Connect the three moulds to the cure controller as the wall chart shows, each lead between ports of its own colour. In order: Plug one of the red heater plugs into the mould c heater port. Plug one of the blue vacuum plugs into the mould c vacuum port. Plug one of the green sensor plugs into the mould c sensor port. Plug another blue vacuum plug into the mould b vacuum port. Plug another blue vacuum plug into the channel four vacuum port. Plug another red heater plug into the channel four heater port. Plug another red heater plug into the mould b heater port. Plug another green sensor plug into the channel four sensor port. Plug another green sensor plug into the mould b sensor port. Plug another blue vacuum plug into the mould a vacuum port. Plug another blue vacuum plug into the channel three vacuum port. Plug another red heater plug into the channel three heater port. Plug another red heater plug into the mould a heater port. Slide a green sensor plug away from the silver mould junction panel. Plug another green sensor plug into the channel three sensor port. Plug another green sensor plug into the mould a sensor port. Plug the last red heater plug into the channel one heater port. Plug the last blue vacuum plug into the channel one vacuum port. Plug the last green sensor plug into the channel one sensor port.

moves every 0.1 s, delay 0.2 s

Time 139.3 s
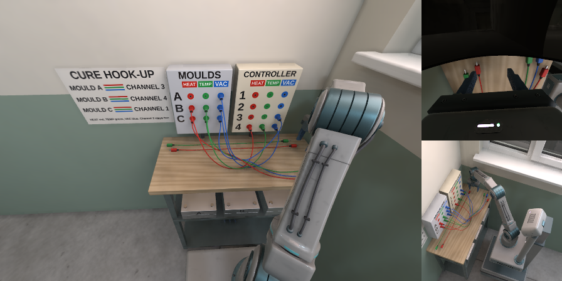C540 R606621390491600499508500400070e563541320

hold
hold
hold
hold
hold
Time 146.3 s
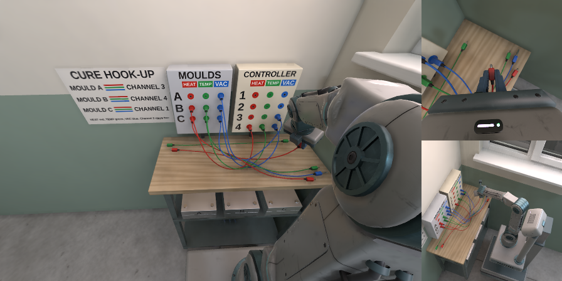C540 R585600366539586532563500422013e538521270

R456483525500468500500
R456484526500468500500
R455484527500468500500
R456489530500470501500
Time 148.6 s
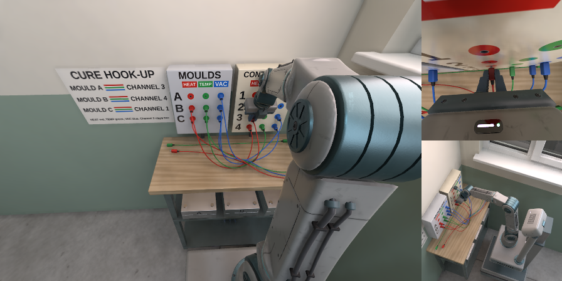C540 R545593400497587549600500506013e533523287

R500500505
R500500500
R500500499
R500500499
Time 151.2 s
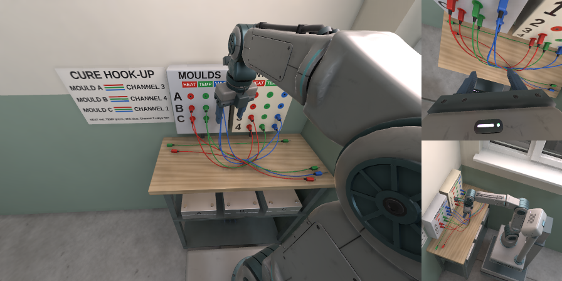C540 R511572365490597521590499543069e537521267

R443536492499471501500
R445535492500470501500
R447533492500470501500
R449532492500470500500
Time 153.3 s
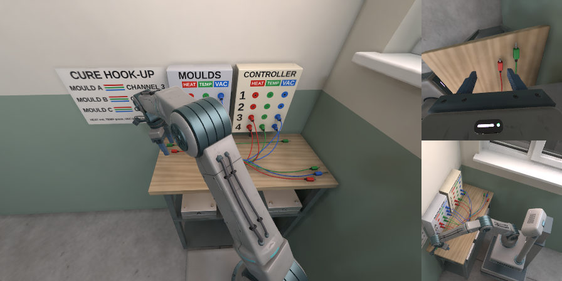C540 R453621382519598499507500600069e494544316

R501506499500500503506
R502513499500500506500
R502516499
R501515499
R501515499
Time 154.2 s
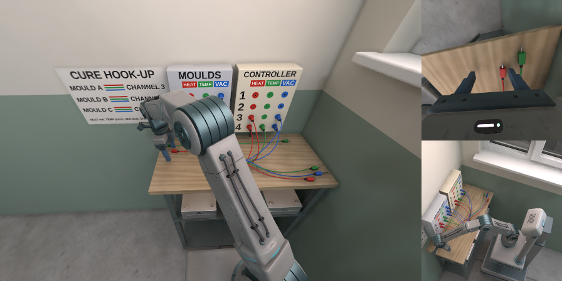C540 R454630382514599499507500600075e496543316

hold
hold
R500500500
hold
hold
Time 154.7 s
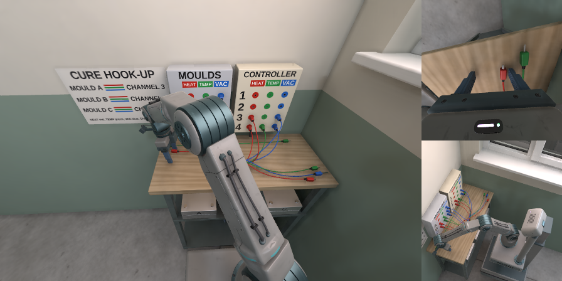C540 R455633382514599499507500600075e496544317

hold
R500500500500500500460
R500500500500500500460
R500500500500500500460
R500500500500500500463
hold
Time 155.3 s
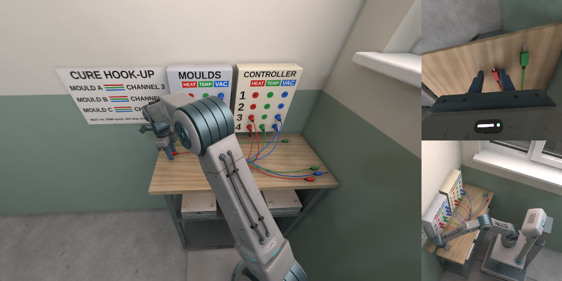C540 R455633382514599499507500600035e496544317

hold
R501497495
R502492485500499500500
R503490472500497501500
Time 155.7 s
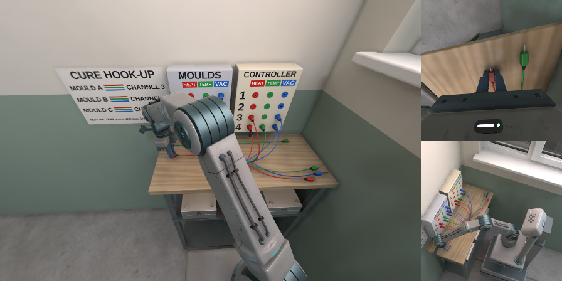C540 R455632381514599499507500600013e496543316

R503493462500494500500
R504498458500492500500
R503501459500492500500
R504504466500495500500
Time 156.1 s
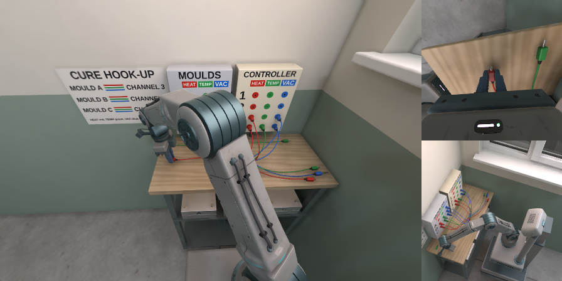C540 R455630370514599500502500600013e499538310

R502507475
R501508485499499500500
R501504493
hold
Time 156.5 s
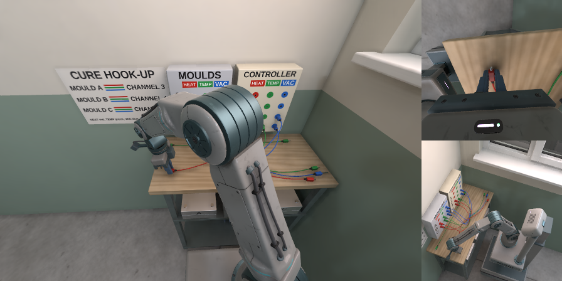C540 R457632357514599501495500600013e503533301

hold
hold
R500500500500500500514
R500500500500500500507
R500500500500500501500
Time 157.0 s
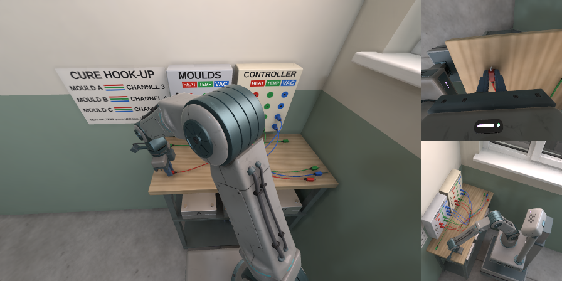C540 R457632356513599501495500600013e503532301

R499500500500500507500
R498501500499500515500
R499500500499500522500
R500499500498500526500
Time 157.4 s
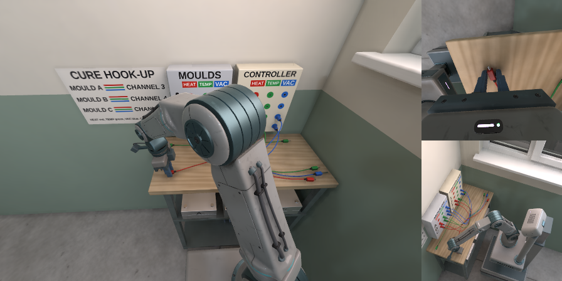C540 R456633356507600500495500600020e507531300

R500497499498500528500
R500497500498501528500
R500498500499501525500
R501498501499500521500
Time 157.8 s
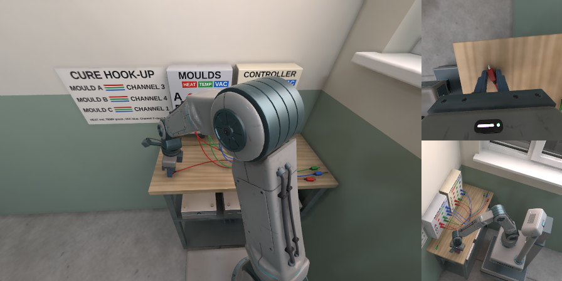C540 R456632356472596498494500600020e518527299

R501499501500500513500
hold
hold
hold
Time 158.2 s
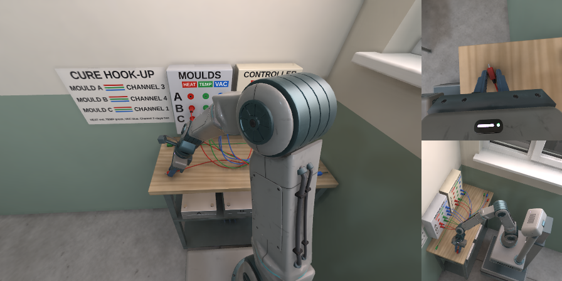C540 R456632357450587498495500600020e523527299

R500500500
hold
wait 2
R500500500500500500490
R500500500500500500490
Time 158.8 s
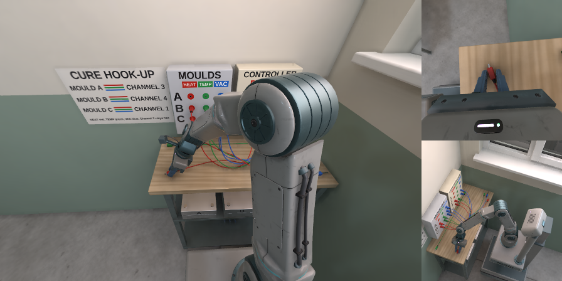C540 R456632357450587498495500600020e523527299

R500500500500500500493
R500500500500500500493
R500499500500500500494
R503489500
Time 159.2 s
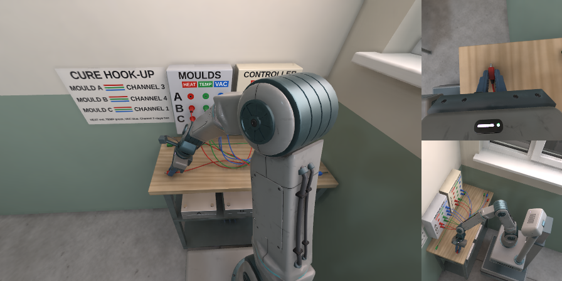C540 R456632357450587498495500600013e523527299

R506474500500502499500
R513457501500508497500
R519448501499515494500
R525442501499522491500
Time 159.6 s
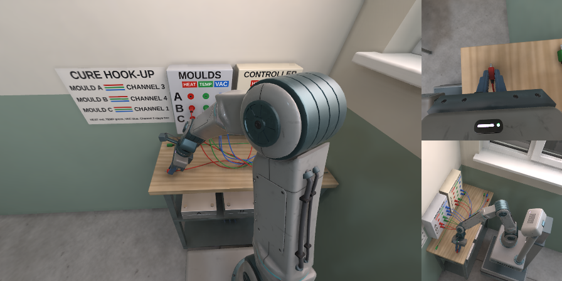C540 R458627356450587498496500600013e524526296

R527440502498525490500
R528439502497527489500
R529440503496528489500
R528441504496528490500
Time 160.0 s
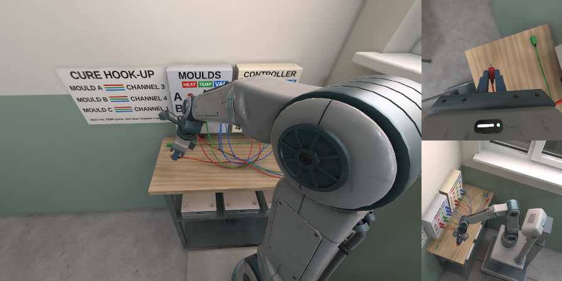C540 R468601357462592511527500596013e530521276

R525443507496529493500
R519451513498530497500
R512461519501530501500
R505472525505529504500
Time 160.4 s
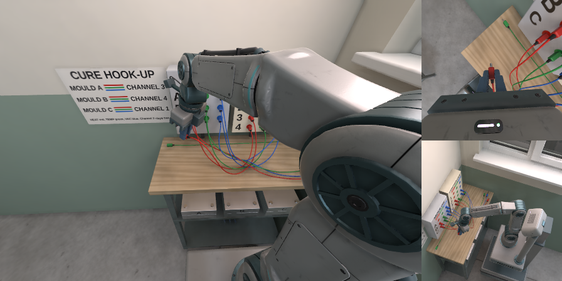C540 R478581358477596517558500581013e532521271

R501479529508529505500
R499482531510528505500
R498483532511528504500
R498489536510527503500
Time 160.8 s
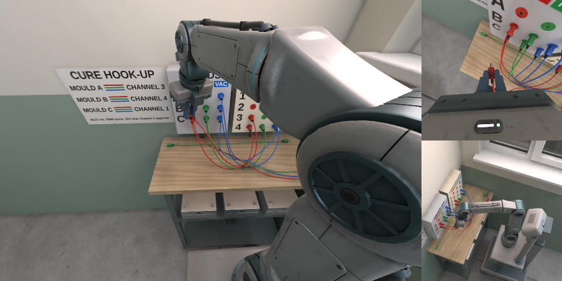C540 R481567368483594530586500551013e531521272

R498498540509525502500
R498508540506518501500
R497513534504511501500
R499512521
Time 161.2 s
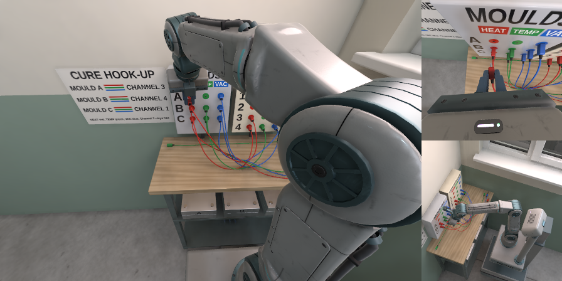C540 R480563384494588548599500512013e528522282

R500506509500502500500
hold
R500500500500500500500
hold
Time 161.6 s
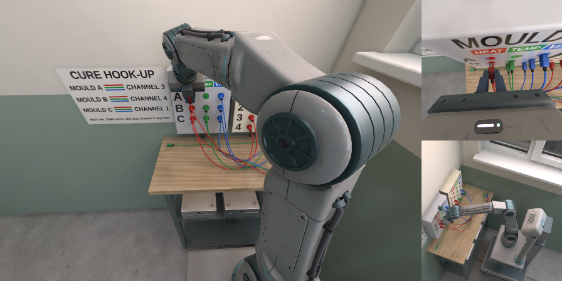C540 R480567391497587550600500505013e526523287

hold
hold
R499499503495500500500
R499499506491501500500
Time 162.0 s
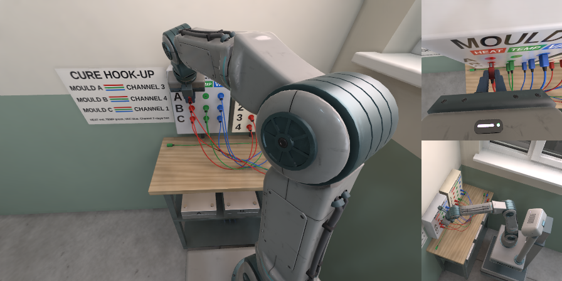C540 R480567391497587550600500505013e526523287

R499500511492501500500
R500500512
R499499512
R499500514
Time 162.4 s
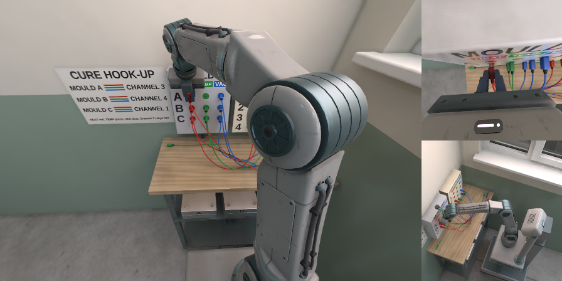C540 R479567394498591542600500504013e524525295

R499500513
R499500510
R499500505
R500501500
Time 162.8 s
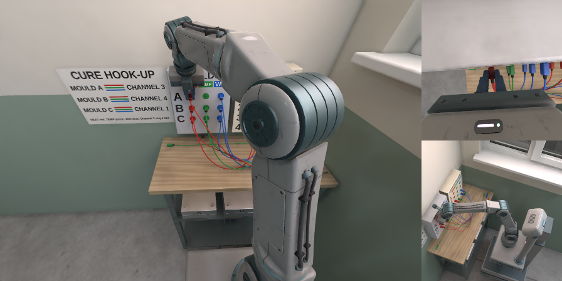C540 R479567397498591540600500504013e523526298

R500501499
hold
R500500499
hold
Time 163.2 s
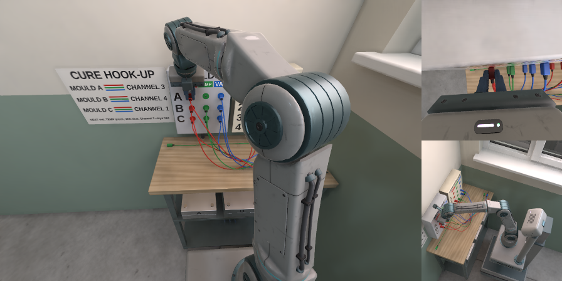C540 R479567396498591542600501504013e524526296

hold
R500500499500500499540
R500500499500500499540
R500500500500500500539
hold
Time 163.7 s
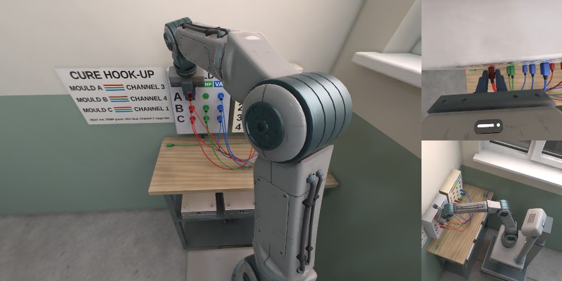C540 R479567396498591542600500504031e524526296

hold
hold
R500493495
R500481487499499500500
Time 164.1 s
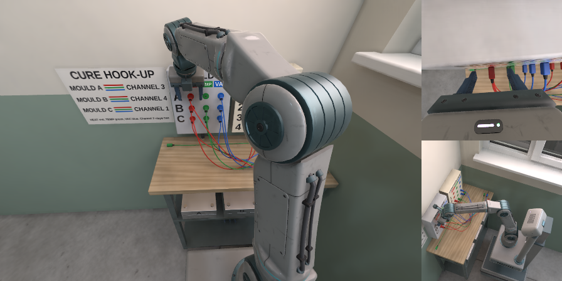C540 R479567396498591542600500504070e524526296

R496478471497494500500
R490490454493487499500
R485506442491481498500
R482516439489477497500
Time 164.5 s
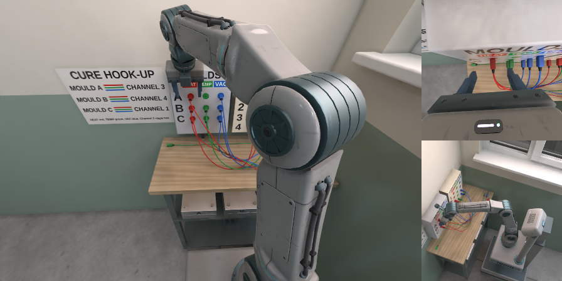C540 R478561388496592540600500510070e525525292

R482524446490474497500
R482529459492471497500
R483533473495469498500
R483535485497469499500
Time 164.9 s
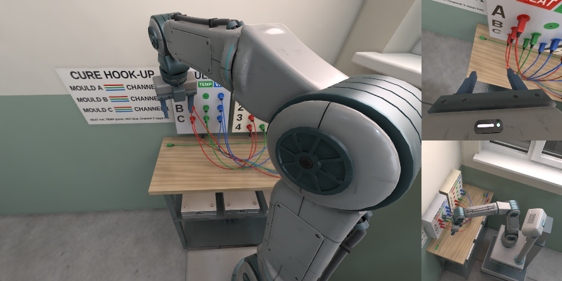C540 R470570364488596524589499547070e528522279

R484536492498469500500
R484537494499469500500
R485537494499469500500
R485536494499469500500
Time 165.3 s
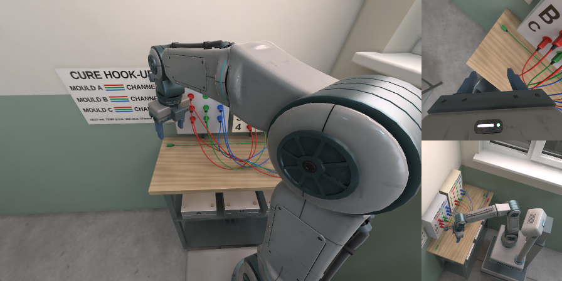C540 R464582360482597515565500576070e528522280

R484537495499469499500
R483539496499469497500
R480545500499472492500
R478551506499476485500
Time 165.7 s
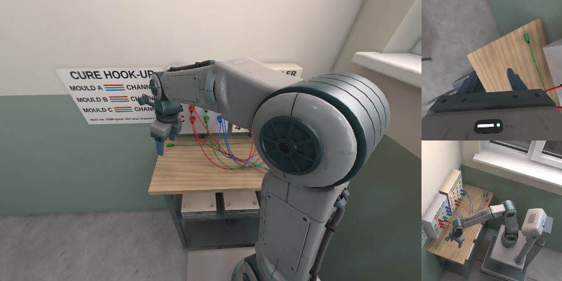C540 R458598358479598505526500597070e525523287

R478549521499482483500e461526551
R482538541500488486500
R489523556501494491500
R494511561
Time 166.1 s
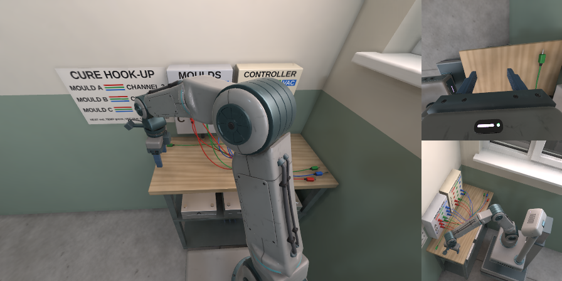C540 R449617363498600499495501600070e515530304

R497504556501500499500
R498501546
R499500531
R499500515
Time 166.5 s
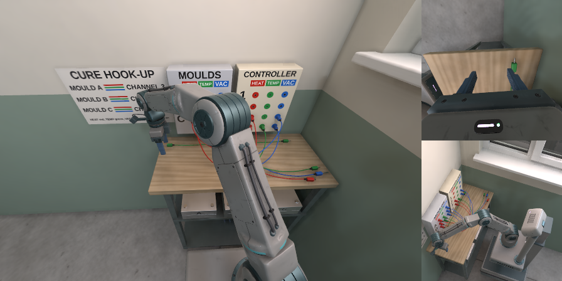C540 R447621386504600500492500600070e504543322

hold
hold
hold
hold
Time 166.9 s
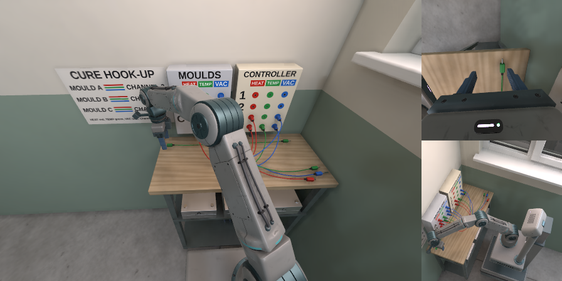C540 R446621392503600500492500600070e502548327

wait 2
R502506500500501500515
R504512500500503500500
R504516500
R502515500
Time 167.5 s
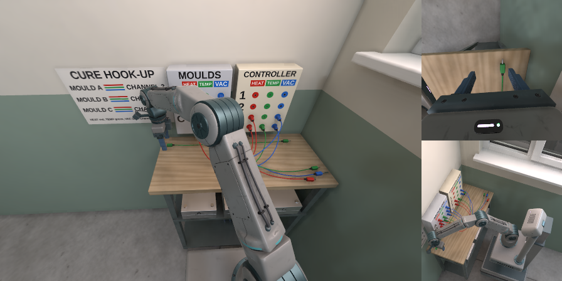C540 R447623391503600500493500600085e502548327

R501515500
R502515500
R503513500
R502509500
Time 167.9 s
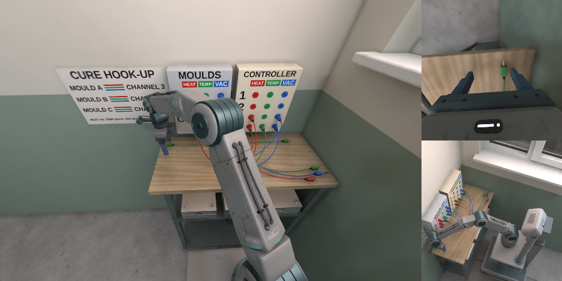C540 R448629392503600500495500600085e502549328

R501505500
R501502500
hold
hold
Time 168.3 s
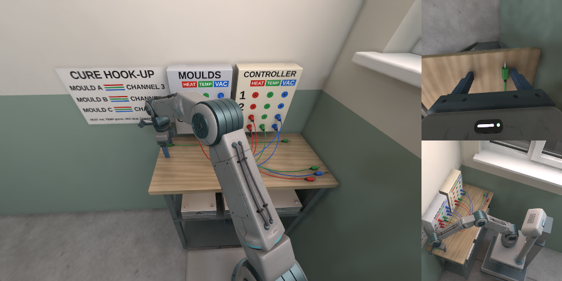C540 R448633392503600500495500600085e503549328

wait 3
R500500500500500500460
R500500500500500500460
R500500500500500500460
R500500500500500500460
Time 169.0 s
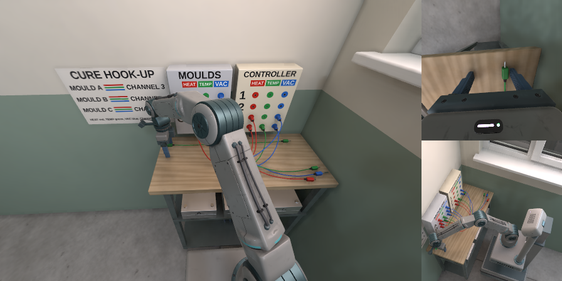C540 R448633392503600500495500600067e503549328

R500500500500500500464
hold
R502497494
R505493484
